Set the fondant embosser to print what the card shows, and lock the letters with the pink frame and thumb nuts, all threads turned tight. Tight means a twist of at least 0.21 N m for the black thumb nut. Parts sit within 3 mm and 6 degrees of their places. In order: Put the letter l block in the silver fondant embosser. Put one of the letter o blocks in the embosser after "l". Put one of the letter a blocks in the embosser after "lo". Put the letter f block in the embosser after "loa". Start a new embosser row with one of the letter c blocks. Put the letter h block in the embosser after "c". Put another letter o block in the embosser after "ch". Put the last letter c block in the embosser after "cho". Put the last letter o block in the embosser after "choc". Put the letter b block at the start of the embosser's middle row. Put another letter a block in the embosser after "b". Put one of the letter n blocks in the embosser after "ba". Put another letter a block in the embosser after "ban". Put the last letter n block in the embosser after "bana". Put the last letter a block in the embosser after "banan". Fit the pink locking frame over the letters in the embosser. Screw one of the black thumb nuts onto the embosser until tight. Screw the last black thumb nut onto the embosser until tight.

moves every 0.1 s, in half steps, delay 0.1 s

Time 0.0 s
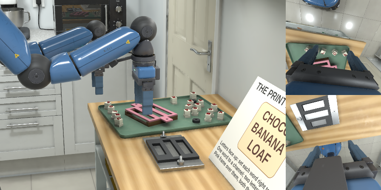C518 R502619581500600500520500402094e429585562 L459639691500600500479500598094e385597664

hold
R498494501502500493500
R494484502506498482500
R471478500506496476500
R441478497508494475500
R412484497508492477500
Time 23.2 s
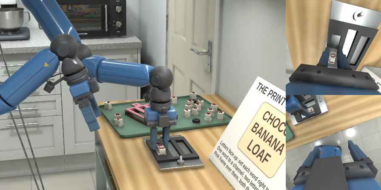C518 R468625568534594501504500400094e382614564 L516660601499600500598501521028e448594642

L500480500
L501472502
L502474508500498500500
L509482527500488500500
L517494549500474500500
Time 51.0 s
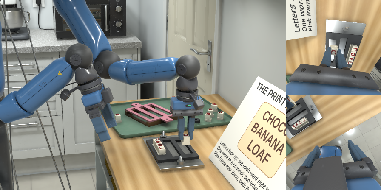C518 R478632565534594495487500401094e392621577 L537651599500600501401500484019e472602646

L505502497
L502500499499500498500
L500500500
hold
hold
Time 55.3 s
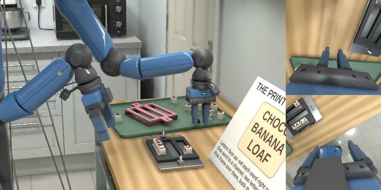C518 R478632566534594495487500401094e392621577 L554654643500600500403500477028e477605665

L544500625500496500500
L544500625
L544498625502498499500
L543498623
L542498617502498499500
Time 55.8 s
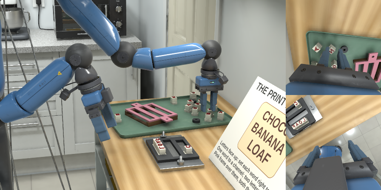C518 R478632566534594495487500401094e392621577 L566654678500600500403500474028e486599679

L537498606
L528504582
L518508553499498498500
L509506525
L504502507
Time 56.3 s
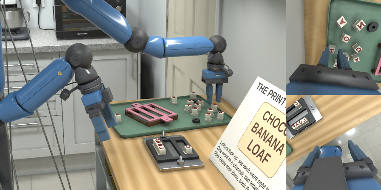C518 R478632566534594495487500401094e392621577 L575655703500600499404500473028e496588690

L502500499502500499500
L499500498
hold
hold
hold
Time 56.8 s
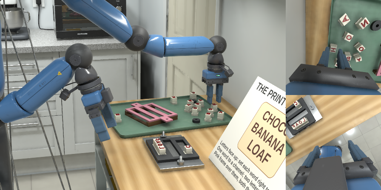C518 R478632565534594495487500401094e392621577 L575656704500600500404500473028e497588691

L501508502
L499518502
L499522502
L499522502
L500514500
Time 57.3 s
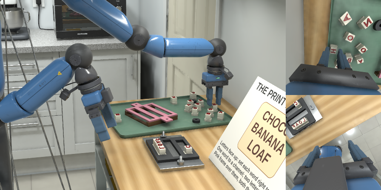C518 R478632566534594495487500401094e392621577 L575659704500600500404500473028e497587691

L500506500500500500472
hold
L500500500
hold
hold
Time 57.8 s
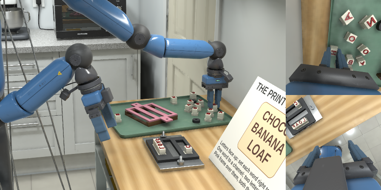C518 R478632566534594495487500401094e392621577 L575661705500600500404500473019e498586691

hold
L500498500
L500492500
L500480500
L498460499
L497448497
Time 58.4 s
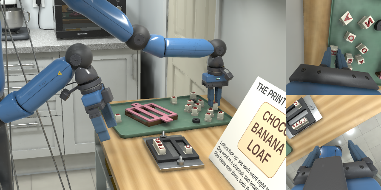C518 R478632566534594495487500401094e392621577 L575658705500600500404500473019e497587691

L492458486
L487472468
L477488438500502500500
L467496407
L457502385501502502500
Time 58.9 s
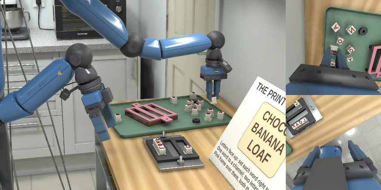C518 R478632566534594495487500401094e392621577 L571650694501600500404501473019e493593687

L452500374
L451500372498502501500
L451500372498504501500
L451502370
L451502370500502500500
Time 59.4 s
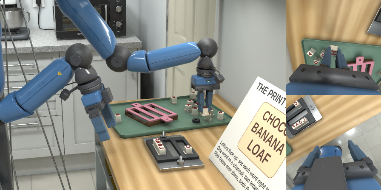C518 R478632565534594495487500401094e392621577 L558650660500600500403500476019e481603673

L451500370500502500500
L451500370498502501500
L451500370498502501500
L452500374
L456498383498502501500
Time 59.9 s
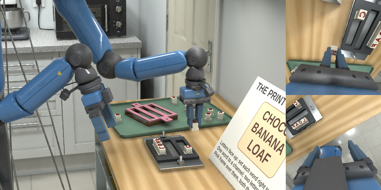C518 R478632565534594495487500401094e392621577 L545650624500600501403500477019e474606659

L462500396498504501500
L472504425
L482508455
L493506481
L499502496
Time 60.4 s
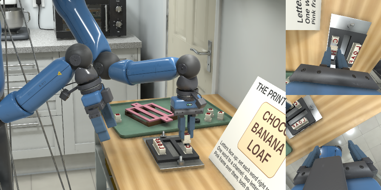C518 R478632565534594495487500401094e392621577 L537651603500600500402500479019e472603649

L500500500
hold
hold
L500502500
L500506500
L500510500
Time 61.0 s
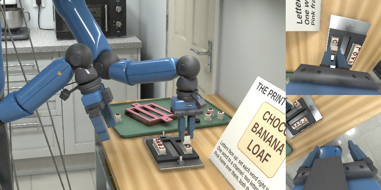C518 R478632565534594495487500401094e392621577 L537652603500600500402500479019e472603648

L498510501
L498510501
L500510500
L500510500
L500510500
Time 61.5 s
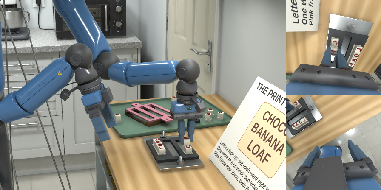C518 R478632566534594495487500401094e392621577 L537655603500600500402500479019e471603649

L500512500
L500510500
L500510500
L500510500
L500508500
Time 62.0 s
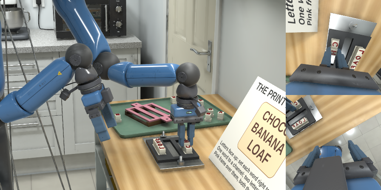C518 R478632566534594495487500401094e392621577 L537658603500600500402500479019e471604649

L501506498
L501504498
L499502498499500498510
L498502501500500500509
L498502501500500500500
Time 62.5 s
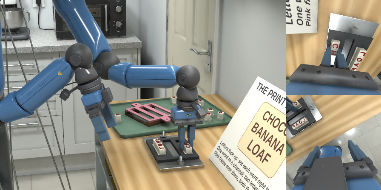C518 R478632566534594495487500401094e392621577 L537660602501600500402500479019e471604649

L500502500
hold
hold
hold
hold
L500490500
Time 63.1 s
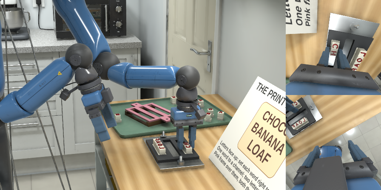C518 R478632566534594495487500401094e392621577 L537660602501600500402500479028e471604649

L500480500
L501472502
L502474508
L510484528500502500500
L518494551
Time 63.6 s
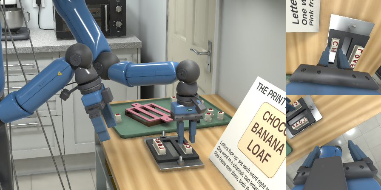C518 R478632565534594495487500401094e392621577 L537655603501600500402501479028e471604649

L529498579500504500500
L538500602500506500500
L541502615501506502500
L544500619501506502500
L544500619502506499500
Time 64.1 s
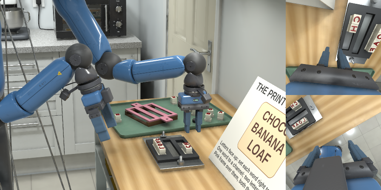C518 R478632566534594495487500401094e392621577 L546654626500600499401500483028e473606659

L544498619502506499500
L544498619500506500500
L544498619500506500500
L544500619502506499500
L544500619502506499500
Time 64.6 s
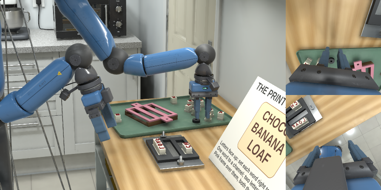C518 R478632565534594495487500401094e392621577 L558654659500600499401500489028e479604671

L543498613502506499500
L538498602
L526504576501504498500
L517510549
L509508525
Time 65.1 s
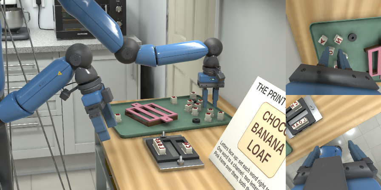C518 R478632566534594495487500401094e392621577 L568655687500600500400500494028e488597683

L504502507500500500500
hold
hold
hold
hold
L498510501
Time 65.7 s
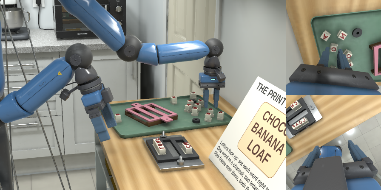C518 R478632566534594495487500401094e392621577 L570656690500600500400500495028e490596684

L498520501
L500522500
L500520500
L500514500
L500508500500500500472
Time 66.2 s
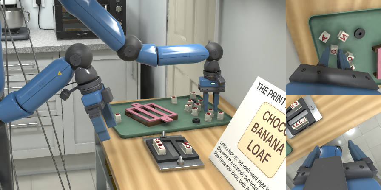C518 R478632566534594495487500401094e392621577 L570660690500600500400500495028e490596684

L500502500
hold
hold
L500498500
L500492500
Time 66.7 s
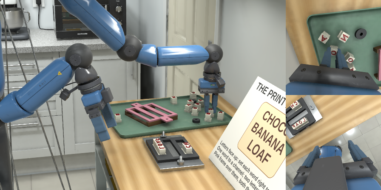C518 R478632566534594495487500401094e392621577 L570661690500600500400500495019e490596684

L500480500
L500460500
L497448497
L492456486
L488472470501498502500
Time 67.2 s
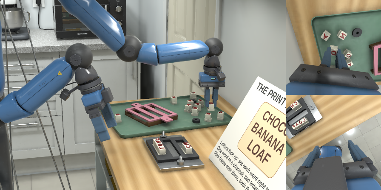C518 R478632566534594495487500401094e392621577 L569654690500600500400500495019e489596684

L476488442501496502500
L465496414500494500500
L455500394500494500500
L451500385500494500500
L450500381500494500500
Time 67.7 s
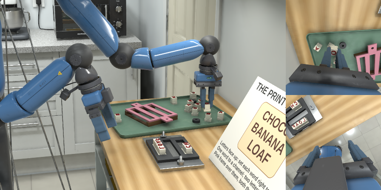C518 R478632566534594495487500401094e392621577 L562650671500600500400500491019e483602676

L449500379498494501500
L451500379498494501500
L451500380500494500500
L449500379501492502500
L450500381498492501500
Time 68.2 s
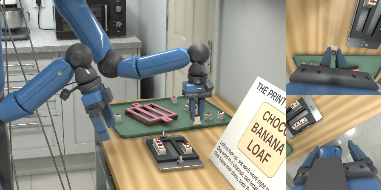C518 R478632566534594495487500401094e392621577 L548650638501600501401501485019e474607663

L454500390498494501500
L460500403498496501500
L473504431498496501500
L483510459
L493508481
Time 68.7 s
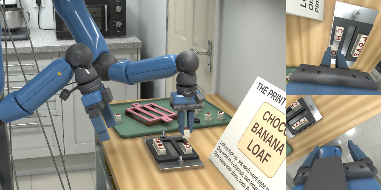C518 R478632565534594495487500401094e392621577 L537651611500600500402500479019e470606653

L498502494
hold
hold
hold
L498502501
L498504501
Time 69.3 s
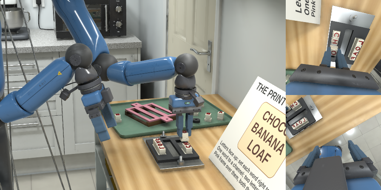C518 R478632566534594495487500401094e392621577 L536652608500600500402500479019e470606652

L499508498
L499510498
L500510500
L498510501
L498510501
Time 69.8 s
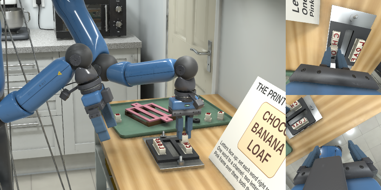C518 R478632566534594495487500401094e392621577 L536654608500600500402500479019e469606652

L500512500
L500512500
L500510500
L500510500
L500510500
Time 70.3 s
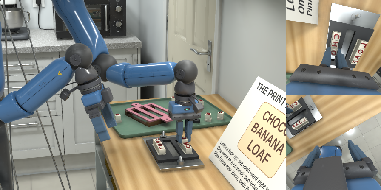C518 R478632566534594495487500401094e392621577 L535657608500600500402500479019e469606652

L500508500
L499506498
L499504498
L500502500499500498510
L500502500499500498509
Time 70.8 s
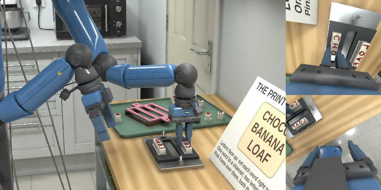C518 R478632566534594495487500401094e392621577 L536659608500600500402500479019e469606652

hold
hold
hold
hold
hold
hold
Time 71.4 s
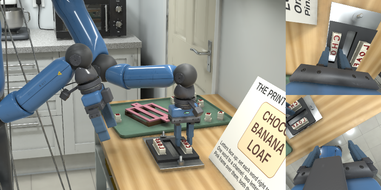C518 R478632566534594495487500401094e392621577 L536660608501600500402501479028e469606652

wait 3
L500490500
L500480500
L501474502
L501474510500504500500
L505484534501510502500
